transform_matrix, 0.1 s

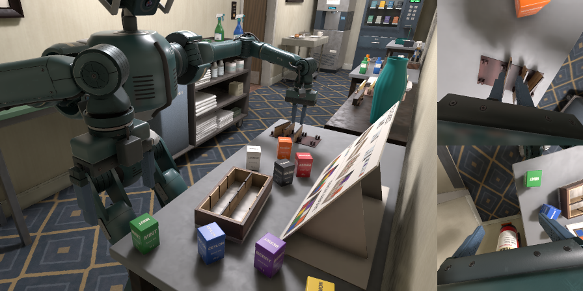R 382 -367 220, 1 0 -100, 0 100 0, 110. L 401 469 96, -1 -1 -100, -100 -7 1, 22. Base. Camera 732 -622 516, -48 76 -44, 84 55 2
right matrix: -1.000 -0.001 0.008 0.382 -0.001 1.000 0.000 -0.367 -0.008 0.000 -1.000 0.220; gripper: 0.110
left matrix: 0.073 -0.997 -0.006 0.401 -0.997 -0.073 -0.007 0.469 0.006 0.006 -1.000 0.096; gripper: 0.022
base: 0.000 0.000 0.000

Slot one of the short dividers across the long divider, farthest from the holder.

right matrix: -1.000 -0.001 0.008 0.382 -0.001 1.000 -0.001 -0.367 -0.008 -0.001 -1.000 0.219
left matrix: 0.065 -0.998 -0.006 0.400 -0.998 -0.065 -0.006 0.504 0.006 0.007 -1.000 0.091
